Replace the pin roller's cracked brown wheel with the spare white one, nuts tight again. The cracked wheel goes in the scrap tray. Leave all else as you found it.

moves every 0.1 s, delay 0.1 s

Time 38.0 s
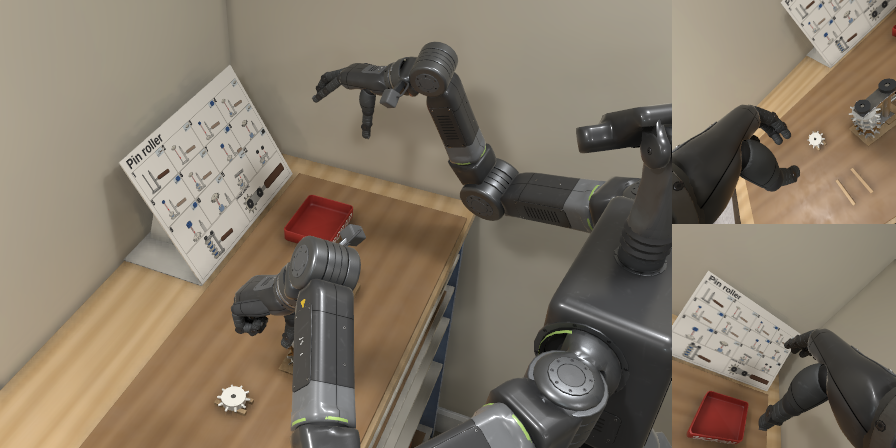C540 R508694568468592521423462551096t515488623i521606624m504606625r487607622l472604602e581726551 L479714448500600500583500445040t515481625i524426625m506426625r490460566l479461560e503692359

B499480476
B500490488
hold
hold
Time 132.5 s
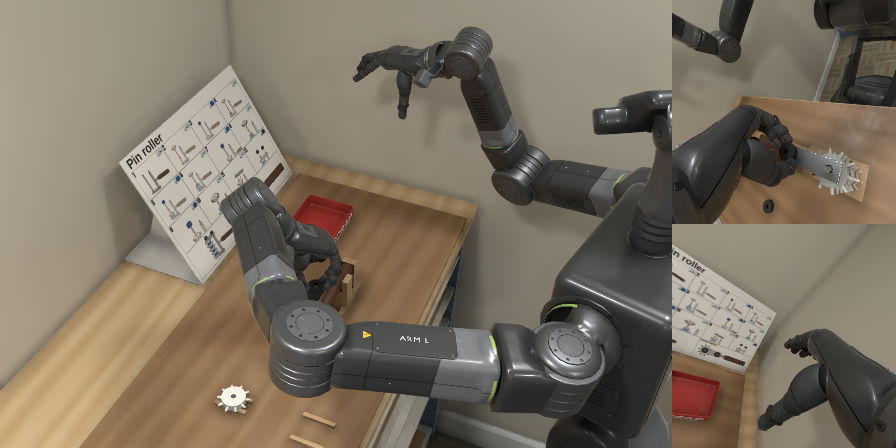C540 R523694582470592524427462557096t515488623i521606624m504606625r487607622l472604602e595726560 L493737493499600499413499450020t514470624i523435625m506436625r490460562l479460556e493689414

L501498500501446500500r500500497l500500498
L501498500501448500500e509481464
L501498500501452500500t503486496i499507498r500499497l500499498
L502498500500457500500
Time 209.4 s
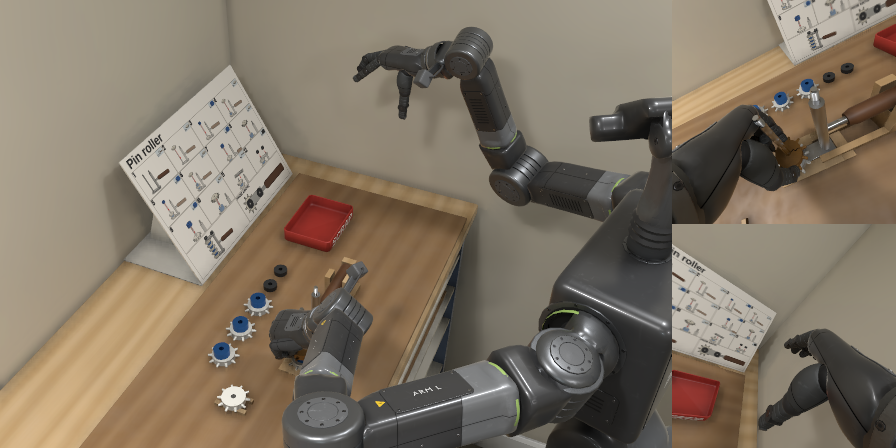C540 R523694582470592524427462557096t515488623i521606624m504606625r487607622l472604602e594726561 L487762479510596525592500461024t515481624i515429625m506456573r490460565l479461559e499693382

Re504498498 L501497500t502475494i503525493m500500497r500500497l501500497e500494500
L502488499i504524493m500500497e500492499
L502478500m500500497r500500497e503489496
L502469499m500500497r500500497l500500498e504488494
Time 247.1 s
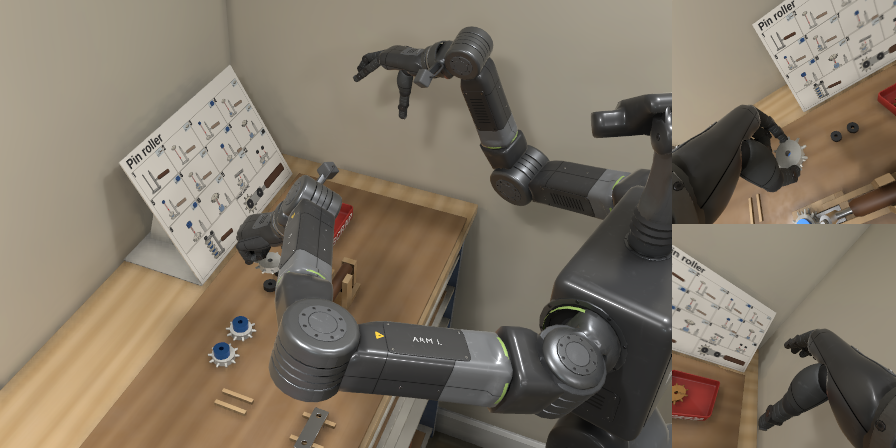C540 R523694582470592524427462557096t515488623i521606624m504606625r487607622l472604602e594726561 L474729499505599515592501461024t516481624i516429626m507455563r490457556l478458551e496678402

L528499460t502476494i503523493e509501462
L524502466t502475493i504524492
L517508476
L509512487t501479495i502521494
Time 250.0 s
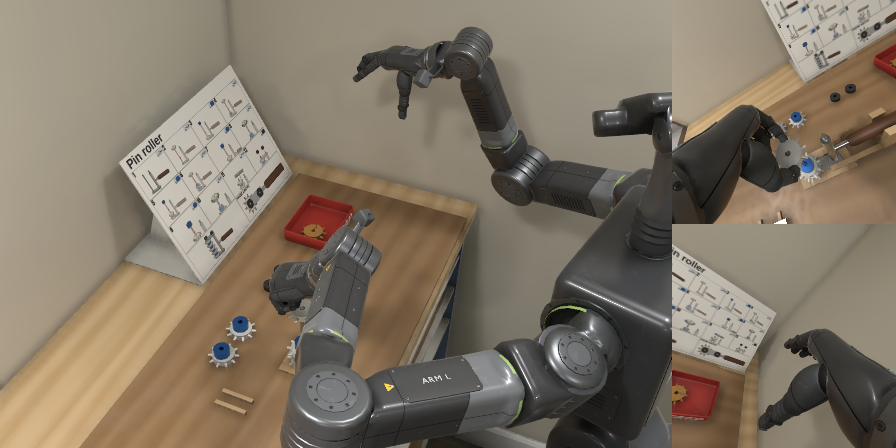C540 R523694582470592524427462557096t515488623i521606624m504606625r487607622l472604602e595726561 L487738480506599515592500461024t516481624i516429625m507454562r490457555l478458551e499683384

L502503500
hold
hold
hold
L501506500
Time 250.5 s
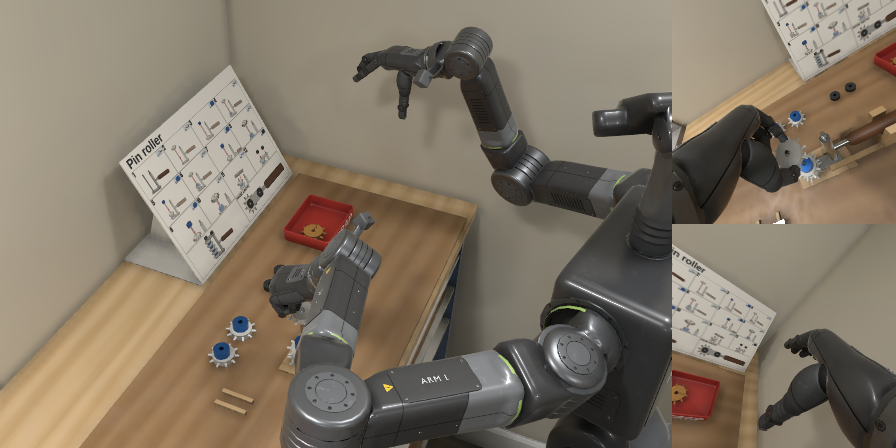C540 R523694582470592524427462557096t515488623i521606624m504606625r487607622l472604602e595726561 L487739480506599515592500461024t516481624i516429625m507454562r490457555l478458551e499684384

L501514500
L501524500
L501528500e497509504
L501527500e498507505
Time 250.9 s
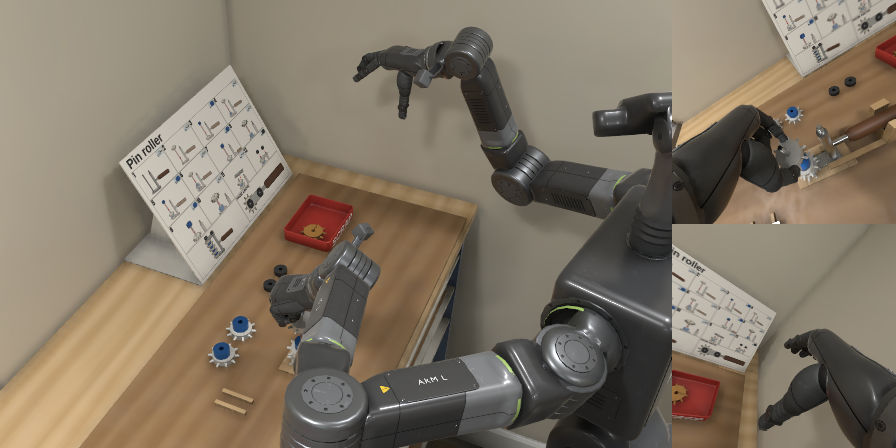C540 R523694582470592524427462557096t515488623i521606624m504606625r487607622l472604602e595726561 L487746480506599515592500461024t516481624i516429625m507454562r490457555l478458551e499686384

L501522500
L502517499t500488498
L501507500
L502504500
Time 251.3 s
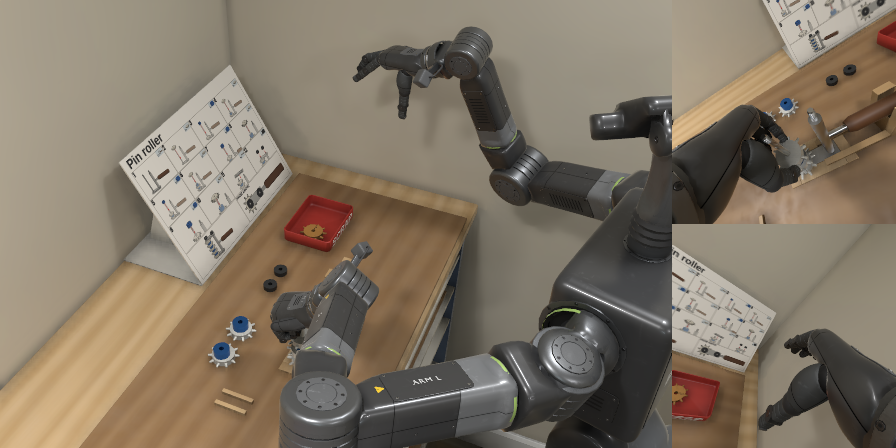C540 R523694583470592524427462557096t515488623i521606624m504606625r487607622l472604602e594726561 L487755480506599515592500461024t516481624i516429625m507454562r490457555l478458551e498690386

L502501500
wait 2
Lt500494499i500506499
Lt500499500i500500501
Lt500501500i500499500
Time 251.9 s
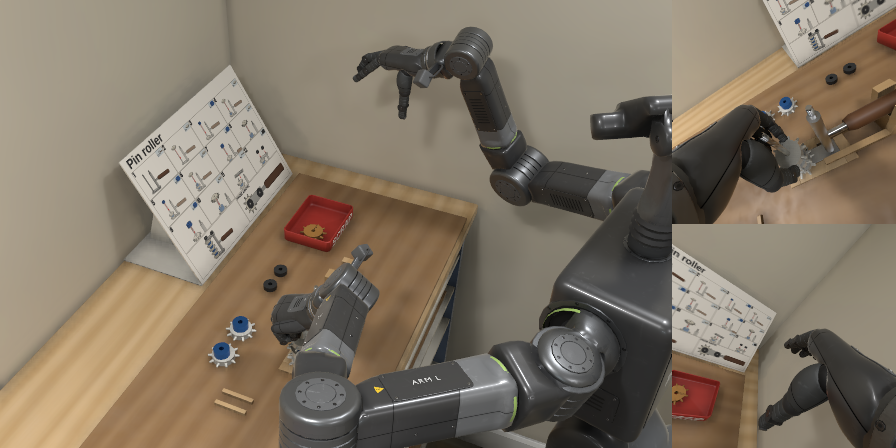C540 R523694582470592524427462557096t515488623i521606624m504606625r487607622l472604602e594726561 L487756480506599515592500461025t515481624i515429625m507454562r490457555l478458551e498690386

Lt500502500i500499500
Lt500502500i500498499
Lt500503500
L501499500t500502500i500498500
Lt500501500i500498500m500501503r500501502l500501501
Lt500499500i500498500m500502507r500502506l501503503
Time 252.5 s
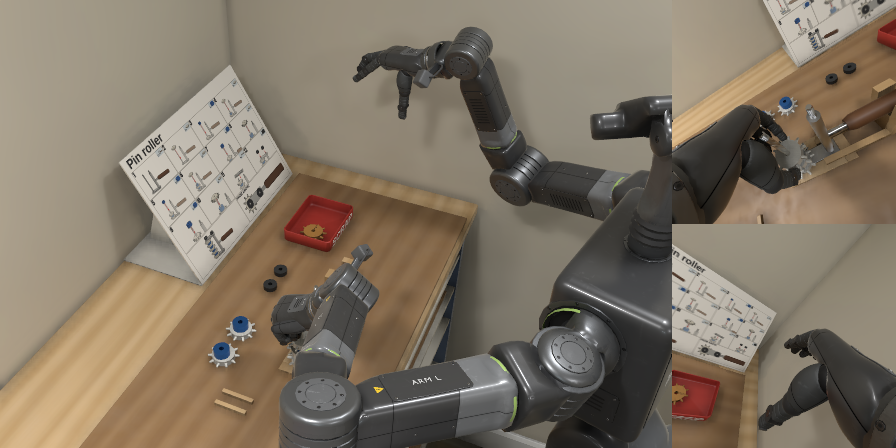C540 R523694582470592524427462557096t515488623i521606624m504606625r487607622l472604602e594726561 L487756480506599515592500461030t515485624i515425625m507454562r490457555l478458551e497690386

Lm500502508r500501505l500501504
L501493500m500501507r500503504l500501503
L501484500m500500505r500501505l500501505
L501473500m500500504
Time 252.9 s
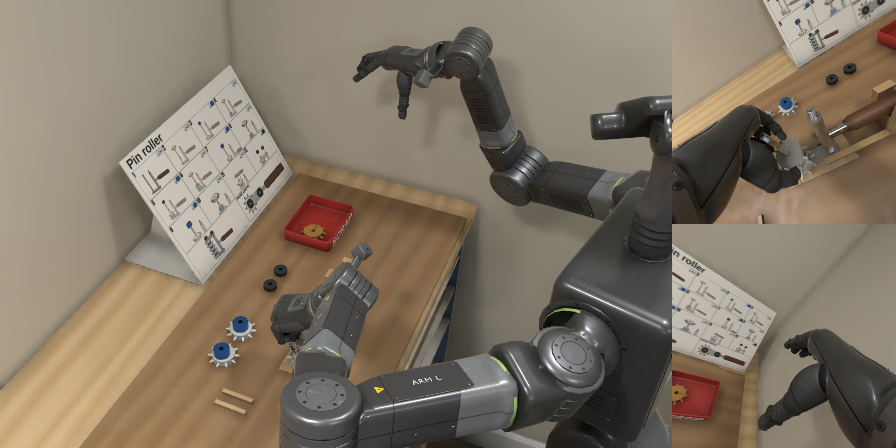C540 R523694582470592524427462557096t515488623i521606624m504606625r487607622l472604602e594726561 L487755480506599515592500461029t515484624i515424625m507457571r490460561l478460554e498690386

L501465500l501501504
L502459500r500500502
L502458500r500500501e504483498
L499461502e504481501
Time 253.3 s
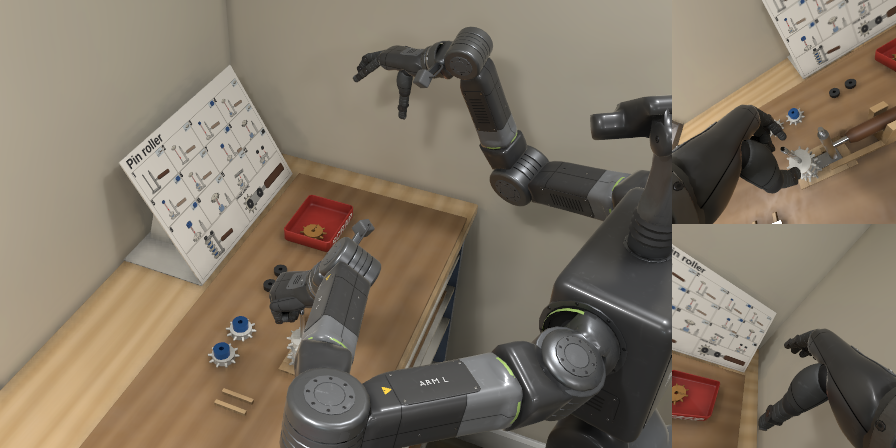C540 R523694582470592524427462557096t515488623i521606624m504606625r487607622l472604602e594726561 L487740480506599515592500461028t515483624i515423625m507457574r490460565l479461559e499686384

L494466505e502486504
L485477510e499492510
L473488517
L464499523
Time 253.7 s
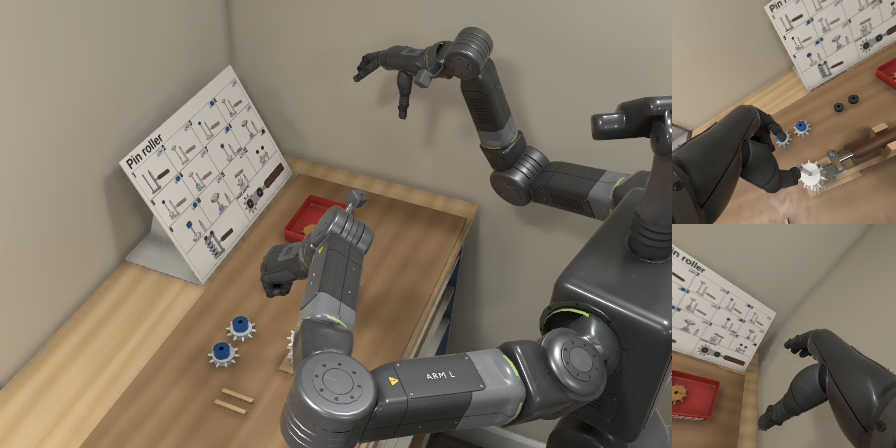C540 R523694582470592524427462557096t515488623i521606624m504606625r487607622l472604602e594726561 L483729482506599515592500461028t515483624i515423625m507457574r490460566l479461559e500680385

L458503527
L457508527500499501500e492501531
L458515526e493503531
L467526521
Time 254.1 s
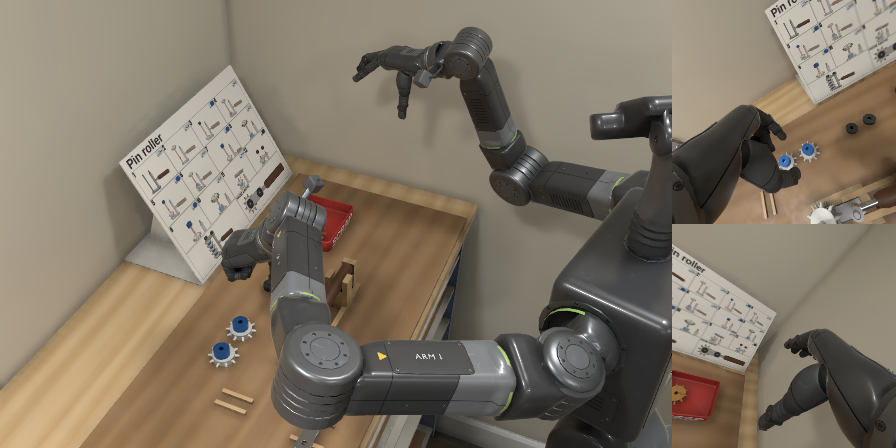C540 R523694582470592524427462557096t515488623i521606624m504606625r487607622l472604602e594726561 L465731493506599514592499462028t515483624i515423625m507457574r490460566l479461559e496680396

L478540514
L489547507
L496550502
L501542500e497518506
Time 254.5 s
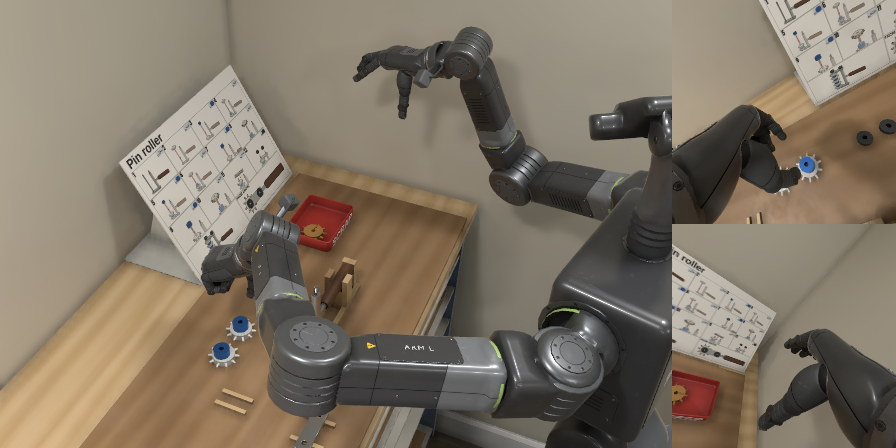C540 R523694583470592524427462557096t515488623i521606624m504606625r487607622l472604602e594726561 L456748498506599514592500462028t515483624i515423625m507457574r490460566l479461559e494686405

L502531499e498511506
L502517500
hold
L501500500
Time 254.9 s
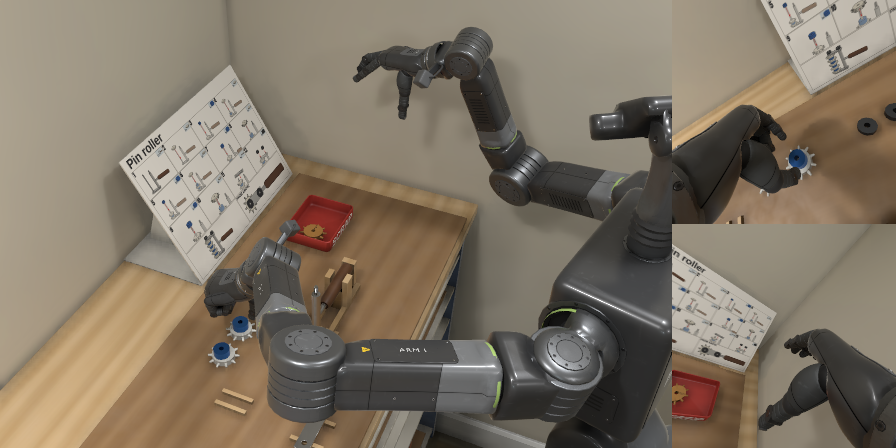C540 R523694582470592524427462557096t515488623i521606624m504606625r487607622l472604602e594726561 L456759498506599514592500462028t515483624i515423625m507457574r490460566l479461559e493691406

hold
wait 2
Re504498498 L502507500e500499504
L502515501
L502518501
